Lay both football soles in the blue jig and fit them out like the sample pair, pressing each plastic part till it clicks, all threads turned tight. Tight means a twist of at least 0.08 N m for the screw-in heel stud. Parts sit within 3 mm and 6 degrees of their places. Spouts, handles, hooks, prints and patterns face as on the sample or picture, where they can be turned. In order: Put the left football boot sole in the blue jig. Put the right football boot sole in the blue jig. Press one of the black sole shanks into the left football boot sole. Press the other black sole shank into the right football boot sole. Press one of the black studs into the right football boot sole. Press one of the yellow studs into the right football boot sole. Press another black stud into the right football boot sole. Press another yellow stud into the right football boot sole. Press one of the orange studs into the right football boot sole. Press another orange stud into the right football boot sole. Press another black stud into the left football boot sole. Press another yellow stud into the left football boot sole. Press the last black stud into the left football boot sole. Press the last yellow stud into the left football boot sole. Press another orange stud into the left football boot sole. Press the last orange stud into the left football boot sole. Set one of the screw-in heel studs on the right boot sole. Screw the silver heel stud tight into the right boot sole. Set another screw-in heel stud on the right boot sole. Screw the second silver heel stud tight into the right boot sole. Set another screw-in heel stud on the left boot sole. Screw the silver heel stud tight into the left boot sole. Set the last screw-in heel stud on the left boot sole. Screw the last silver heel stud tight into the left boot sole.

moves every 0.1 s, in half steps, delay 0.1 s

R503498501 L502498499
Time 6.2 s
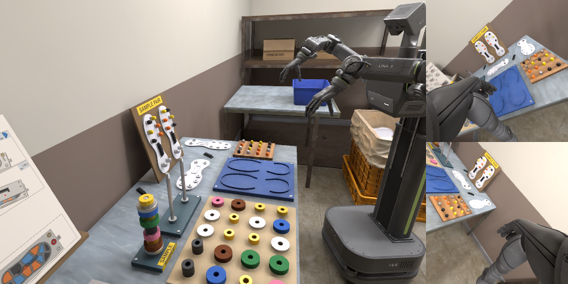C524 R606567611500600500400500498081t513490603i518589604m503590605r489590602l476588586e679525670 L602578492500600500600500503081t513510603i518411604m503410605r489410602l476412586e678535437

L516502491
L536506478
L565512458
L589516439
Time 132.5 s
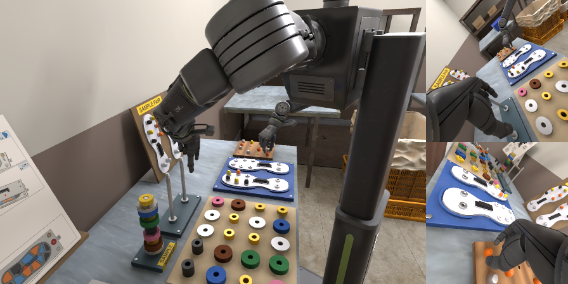C524 R561631526500600500417500444014t513520605i513558606m505537562r492534555l482533550e644555535 L485583409500600500486500401038t513495604i512427605m505464563r491467555l482467550e513503331

R501524502t500506499i500494499m500500499
R502524499t500503500i500497500m499500500
R502518499t500505500i500495500m499500500
R502512499t500501500i500499500m500500501
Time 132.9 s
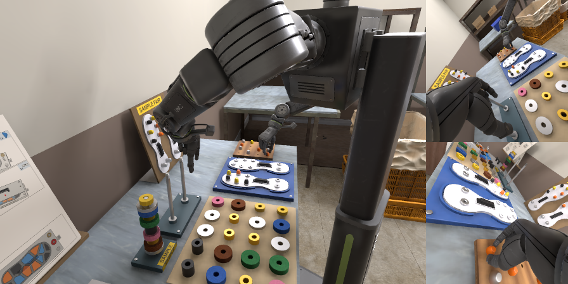C524 R561634527500600500417500444010t513524604i513555605m505537562r492534555l482533550e643556534 L485583409500600500486500401038t513495604i512427605m505464563r491467555l482467550e513503331

Rt500506498i500494498m500500499r500500499
Rt501512497i502488497m501500497r500500497l501500498
Rt501515496i502486496
Rt501514496m500500497
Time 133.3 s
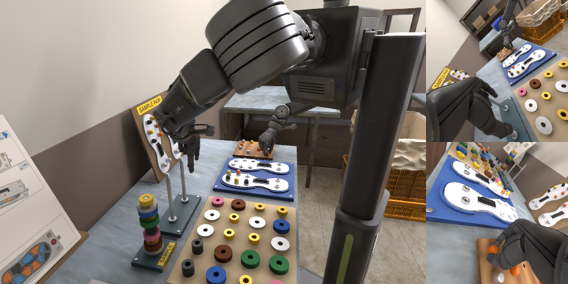C524 R561636527500600500417500444006t513526604i513552605m505537561r492534554l482533549e643557533 L485583409500600500486500401038t513495604i512427605m505464563r491467555l482467550e513503331

R502498499m500500497r500500498l500500498
R502490499r500500498
R500472496m500500497r500500498l500500498
R494452487t501509497i501492497r500500498l500501498
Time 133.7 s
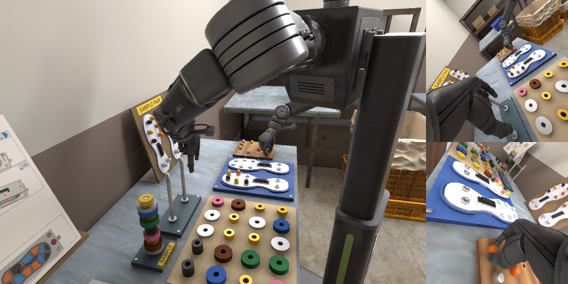C524 R561635527500600500417500444004t513527604i513551605m506537557r492534552l482533547e643557533 L485583409500600500486500401038t513495604i512427605m505464563r491467555l482467550e513503331

R479438461t501505499i501495499m500500497r500500498
R462436434m500501498r500501498
R445448404m500501500r500501499
R434466385i501494498m500500501r500501500
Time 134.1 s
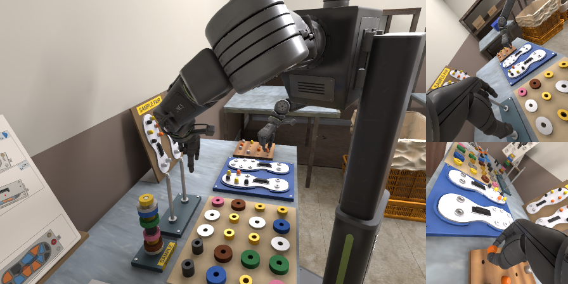C524 R558627522500600500417500444005t513526604i513552605m506537554r492534549l482534545e644555535 L485583409500600500486500401038t513495604i512427605m505464563r491467555l482467550e513503331

R426480371
R423488365
R423492365
R425494369
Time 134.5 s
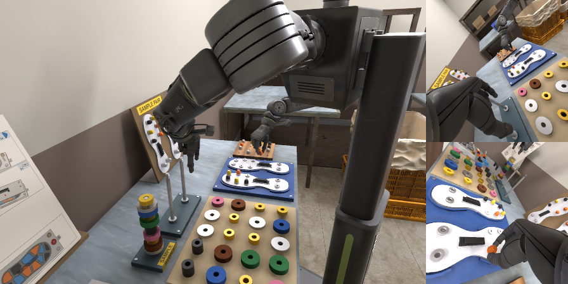C524 R547623503500600500418500443006t513526605i513552605m506537555r492535549l482534545e636565529 L485583409500600500486500401038t513495604i512427605m505464563r491467555l482467550e513503331

R430502380
R438510394t500506498
R454522420t501508498i501493498
R471530445t501509497i501492497m500500499r500501499l500500499
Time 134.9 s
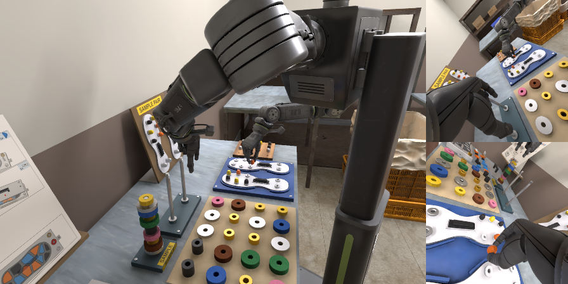C524 R535624483500600500418500443006t513526605i513552605m506537555r492535549l482534545e624576518 L485583409500600500486500401038t513495604i512427605m505464563r491467555l482467550e513503331

R486530469t501510497i501491497
R496524486t501509498i501492498m500501498r500501498l500501499
R500514496t500505499i501495499m500501499r500500499
Rm500500501
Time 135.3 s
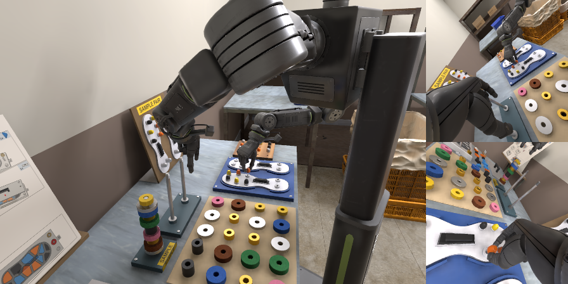C524 R531628476500600500418500443005t513527604i513552605m506537554r492536548l482534544e620579512 L485583409500600500486500401038t513495604i512427605m505464563r491467555l482467550e513503331

Ri501494498r500500501l500499501
hold
R503500501
hold
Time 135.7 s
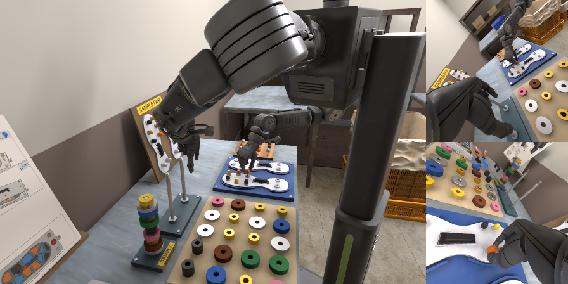C524 R531629476500600500418500443005t513527605i513552605m506537555r492535548l482534544e619579512 L485583409500600500486500401038t513495604i512427605m505464563r491467555l482467550e513503331

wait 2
R503502501t501508498i501492498
R501504502t501510497i501490497
R501506502t501511497m500500499r499500499l500501499
R501510502
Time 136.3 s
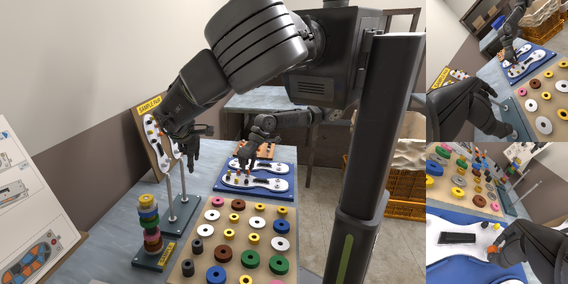C524 R531629476500600500418500443005t513527604i513552605m506537555r492536549l482534544e619579512 L485583409500600500486500401038t513495604i512427605m505464563r491467555l482467550e513503331

R503510501t501510497m500501498
R502512499t501511496i502488496r500501499
R502514499t501514495i502485495
R502516499t501515495
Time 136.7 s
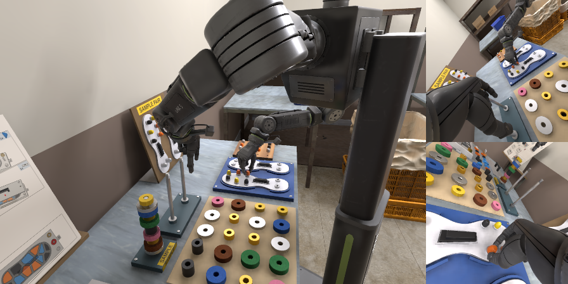C524 R531631476500600500418500443005t513527604i513552605m506538553r491536548l481535543e619579512 L485583409500600500486500401038t513495604i512427605m505464563r491467555l482467550e513503331

R503520501t502517494i503484494
R504524500t502521492i503481492
R504528500t503523490i504478490
R504528500t503526488i505476488
